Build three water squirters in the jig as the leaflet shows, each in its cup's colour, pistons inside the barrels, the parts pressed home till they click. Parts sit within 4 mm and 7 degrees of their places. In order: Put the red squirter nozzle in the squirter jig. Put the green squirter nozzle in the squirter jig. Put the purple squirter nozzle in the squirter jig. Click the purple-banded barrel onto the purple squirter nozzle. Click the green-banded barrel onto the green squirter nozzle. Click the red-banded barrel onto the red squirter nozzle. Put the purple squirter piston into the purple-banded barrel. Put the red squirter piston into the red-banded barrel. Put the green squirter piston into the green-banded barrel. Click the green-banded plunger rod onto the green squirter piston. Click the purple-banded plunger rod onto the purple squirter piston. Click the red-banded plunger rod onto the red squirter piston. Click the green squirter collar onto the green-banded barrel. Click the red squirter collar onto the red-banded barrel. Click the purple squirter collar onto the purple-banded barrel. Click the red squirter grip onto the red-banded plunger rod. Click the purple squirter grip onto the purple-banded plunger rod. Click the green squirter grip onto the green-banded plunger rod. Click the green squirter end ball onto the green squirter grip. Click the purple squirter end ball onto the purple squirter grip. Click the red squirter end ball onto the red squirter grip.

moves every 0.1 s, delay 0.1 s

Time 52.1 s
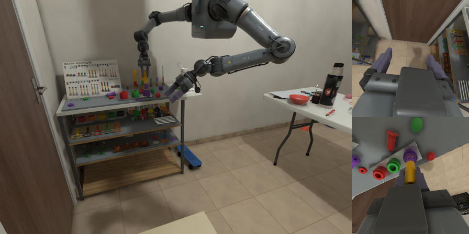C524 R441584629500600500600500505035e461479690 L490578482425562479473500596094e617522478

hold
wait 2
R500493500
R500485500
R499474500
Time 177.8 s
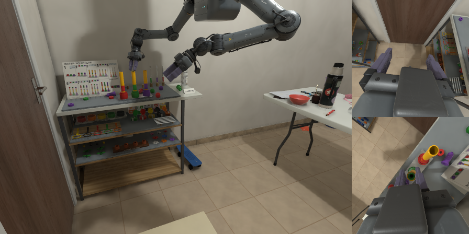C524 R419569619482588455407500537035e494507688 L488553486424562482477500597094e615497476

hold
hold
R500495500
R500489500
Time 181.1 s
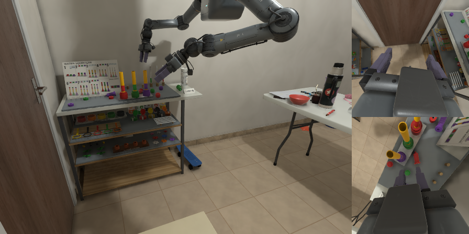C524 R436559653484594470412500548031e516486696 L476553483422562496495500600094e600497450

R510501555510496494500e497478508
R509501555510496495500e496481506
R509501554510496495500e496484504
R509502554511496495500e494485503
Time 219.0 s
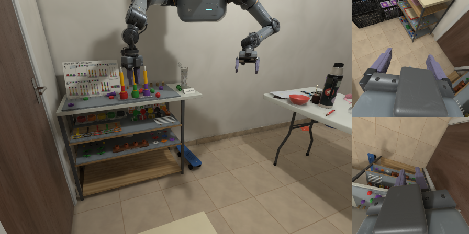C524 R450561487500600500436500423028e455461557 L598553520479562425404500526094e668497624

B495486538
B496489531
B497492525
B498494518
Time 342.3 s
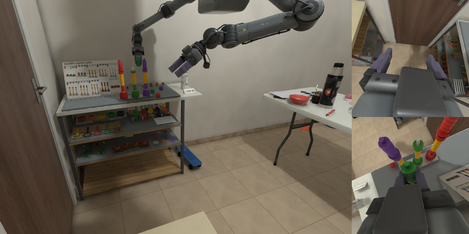C524 R427559647507576435401500489030e486465685 L497543465425562479473500596094e624487460

R489479468483504499500
R491480467483504500500e502506499
R491482462484504500500
R492487461487504500500
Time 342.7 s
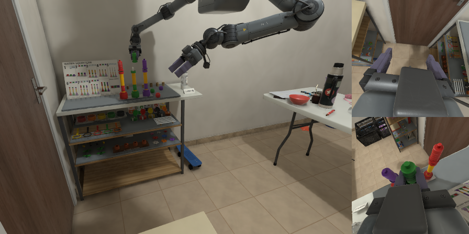C524 R422550633504556417400500495030e485468683 L496543465425562479473500596094e624487460

R494498469491503500500
R497508481
R498512491
R499511498500500501500
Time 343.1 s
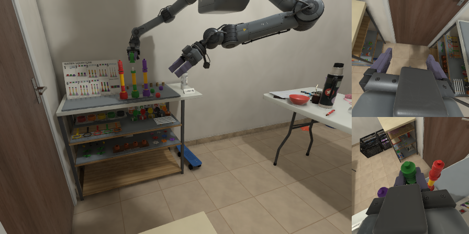C524 R420549619501544410400500499030e486473681 L497543465425562479473500596094e624487460

R500507500
hold
hold
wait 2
R500505501
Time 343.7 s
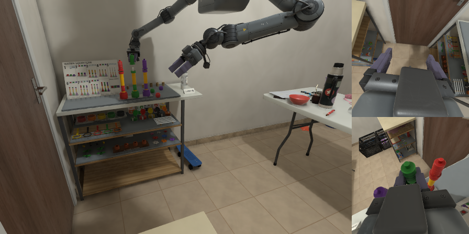C524 R420551619500544410400500499030e485475680 L497543465425562479473500596094e624487460

R501510501
R501513499
R500514499
R500515500
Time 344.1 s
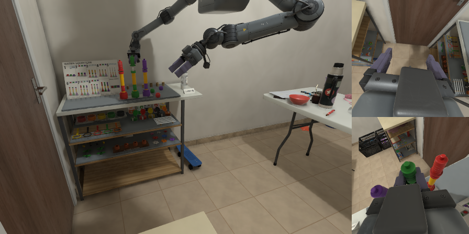C524 R420554619501544410400500499030e484476677 L497543465425562479473500596094e624487460

R500516500
R502515500
R503512500
R504512501
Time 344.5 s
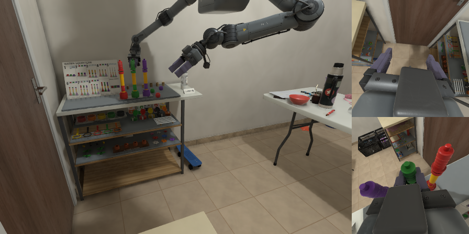C524 R421561619501544410400499499030e482479673 L497543465425562479473500596094e624487460

R507516500
R508517500
R508515499
R506510498
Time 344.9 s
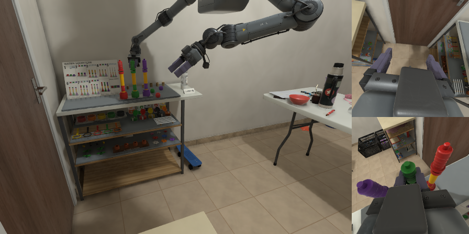C524 R420562619500542409400498499030e482480672 L496543465424562479473500596094e624487460

R503504499
R501500499
R500495499
R500484500
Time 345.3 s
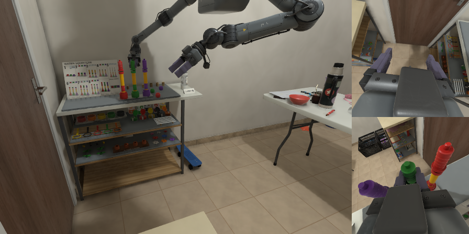C524 R420562619501543410400500499030e482479673 L497543465425562479473500596094e624487460

R499474501
R500476501
R500482500
R500490500
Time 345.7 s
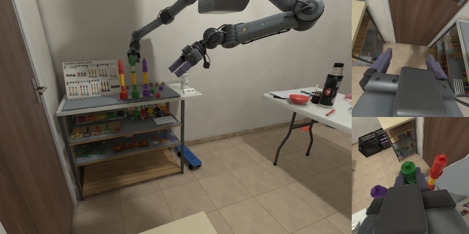C524 R420553619500544410400499499030e485476679 L497543465425562479474500596094e624487460

hold
R500500500
hold
hold
R500505500
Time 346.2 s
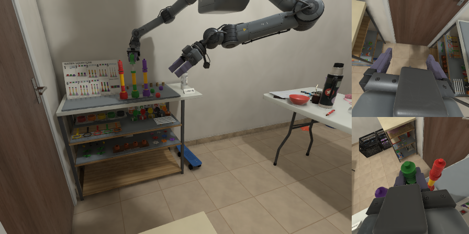C524 R420550619500544410400500499030e486475680 L497543465425562479473500596094e624487460

R500511500
R500519500
R500523500
R500520500
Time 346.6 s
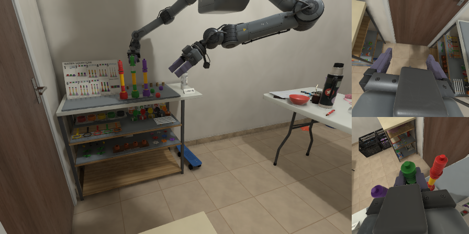C524 R420555619501544410400500499030e484477677 L497543465425562479473500596094e624487460

R500513500500500500518
R500507500
R500503500
hold
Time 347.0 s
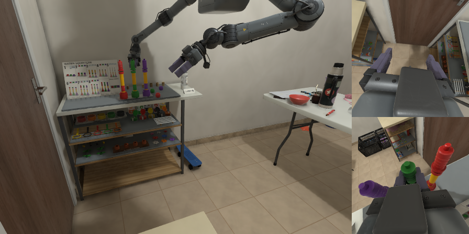C524 R420562619501544410400499499030e482479672 L497543465425562479473500596094e624487460

R500501500
hold
hold
hold
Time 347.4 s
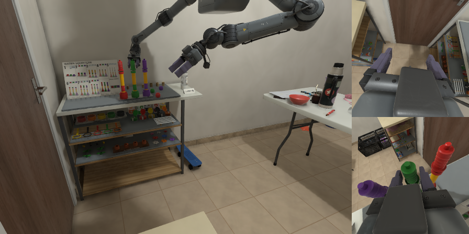C524 R420562619501544410400499499048e481479672 L497543465425562479473500596094e624487460

hold
hold
hold
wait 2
R500494500
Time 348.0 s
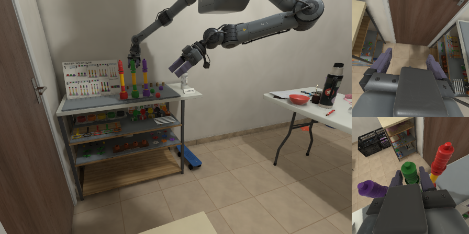C524 R420562619501544410400499499048e481479672 L497543465425562479473500596094e624487460

R500485500
R500475500
R500467500500500499511
R500462501
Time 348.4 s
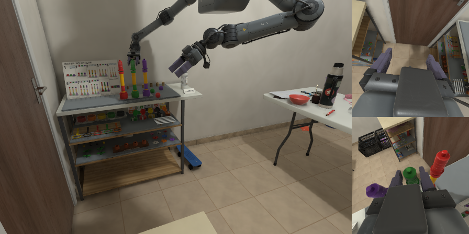C524 R420556619500544410400499499048e484477677 L497543465425562479473500596094e624487460

R500461502501500500500
R501468507503499500500
R501478514505498500500
R502496523508498500500
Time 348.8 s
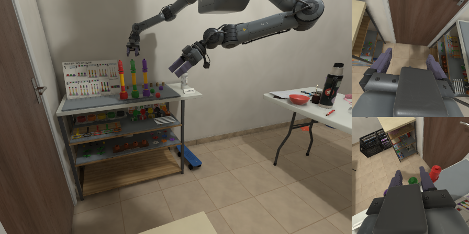C524 R420540620501546411400500499056e489469686 L497543465425562479474500596094e624487460

R505514530512497500500
R508526533515497500500
R509531532517496500500
R513535530517496500500
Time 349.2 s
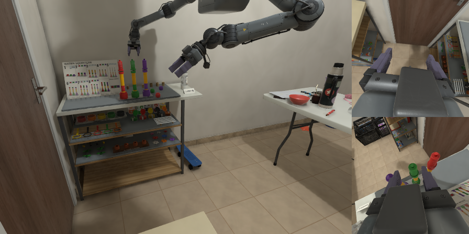C524 R422544633504561421400500495059e488465687 L497543465425562479473500596094e624487460

R516536526517496501500
R521537524518496501500
R523535521518496501500
R525534517518496501500
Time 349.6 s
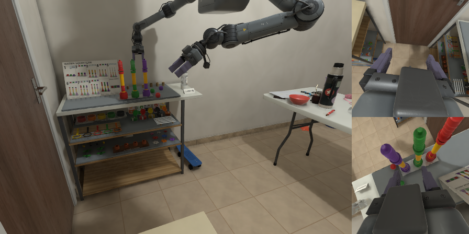C524 R429559645507580440401500489059e489465688 L497543465425562479473500596094e624487460

R527533514518497502500
R528534510518497502500
R528535508517496502500
R523537506517496503500
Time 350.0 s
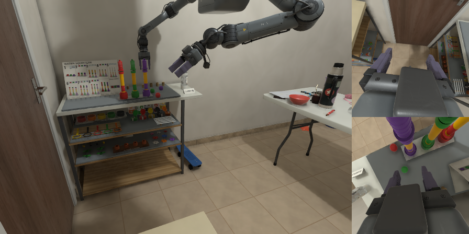C524 R439573652507592461401500484059e494465691 L497543465425562479473500596094e624487460

R519539505517496503500
R514542504517496503500e493519487
R509544503515497503500
R504539502511498502500
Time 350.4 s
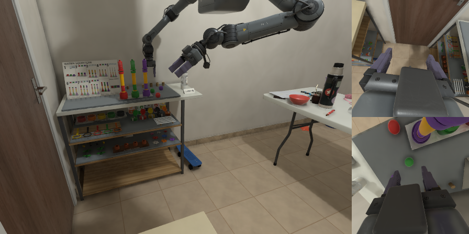C524 R449593655503599490403501477059e493471688 L497543465425562479473500596094e624487460

R503532501506499501500
R501522501
R500513501
R499506501
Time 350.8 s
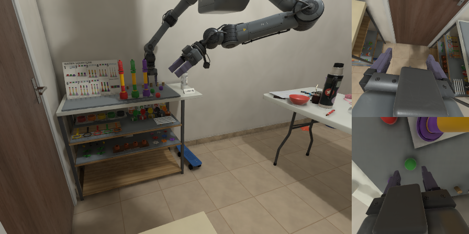C524 R450607655501600500403501475059e491481681 L497543465425562479473500596094e624487460

hold
hold
hold
hold
R500506498
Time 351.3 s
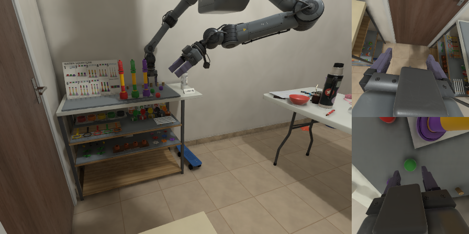C524 R450609656501600500403501475059e491482680 L497543465425562479473500596094e624487460

R500514497
R501524498500499501500
R500529499
R501525500
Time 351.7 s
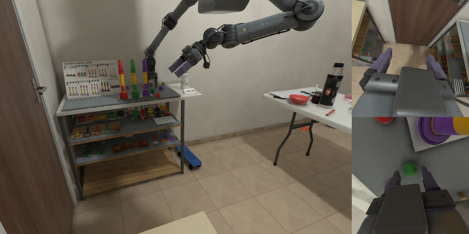C524 R450616655500600500403500474059e491486676 L497543465425562479473500596094e624487460

R499516499500500500460
R499508501500501500460
R500503500500501500460
hold
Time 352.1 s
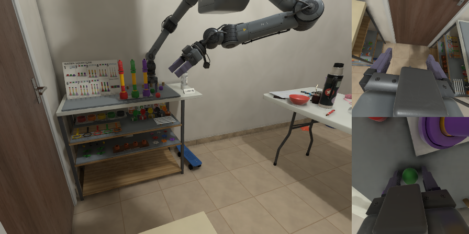C524 R450623655500600500403500475059e490491670 L497543465425562479473500596094e624487460

R500500500500500500460
R500500500500500500460
hold
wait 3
R500493500
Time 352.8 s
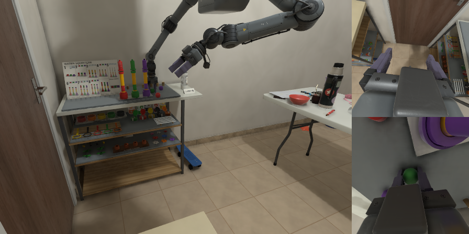C524 R450623655500600500403500475038e490492670 L497543465425562479473500596094e624487460

R499484500
R497471501
R496460500500501500500
R492453500500502500500
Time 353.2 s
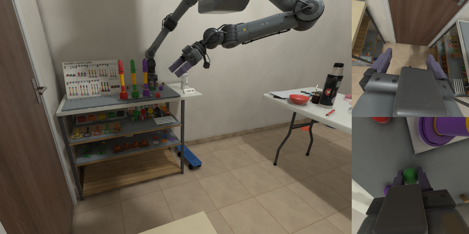C524 R450616655500600500403500475038e491487675 L497543465425562479474500596094e624487460

R487451499500503500500
R481451497500503500500e495474513
R477453496500503499500e491478507
R473456494500504499500e490483502
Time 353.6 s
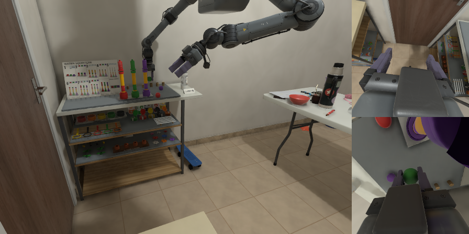C524 R446597654499600500402499479038e491474684 L497543465425562479474500596094e624487460

R472458492500504500500
R472457489500503500500
R474457486500503499500
R476457482500504499500
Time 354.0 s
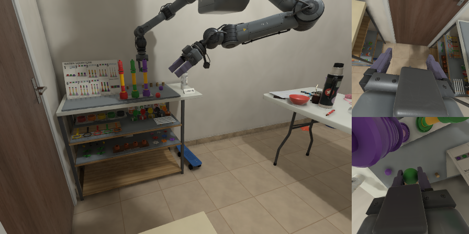C524 R433574650499600500401499484038e486468684 L497543465425562479473500596094e624487460

R480457479500504500500
R483457476500503500500e484486491
R486458474500503500500e481479490
R489458471500504500500e480475489
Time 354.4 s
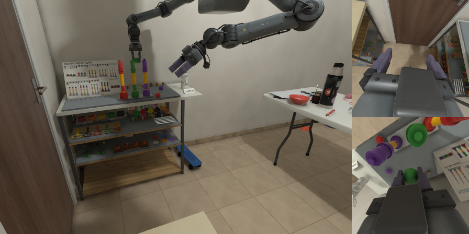C524 R424555641500600500401500490038e480463681 L497543465425562479473500596094e624487460

R492460470500503499500e481475488
R495466470500502499500e482475487
R497474471500502500500e485480487
R499490478e489487489
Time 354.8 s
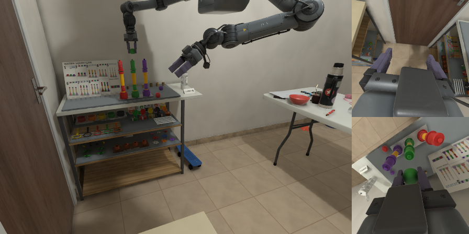C524 R420538627500600500400500494038e472452675 L496543465425562479473500596094e624487460

R500505486e492494491
R500512494e496499495
R500511498e498498498
R500506500
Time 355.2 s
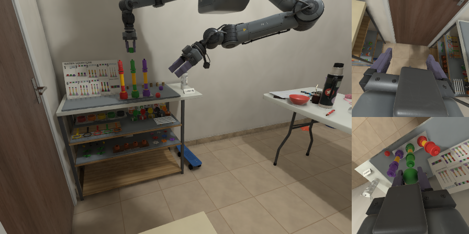C524 R420537621500600501400500496038e468448671 L497543465425562479473500596094e624487460

hold
hold
hold
hold
R499505500
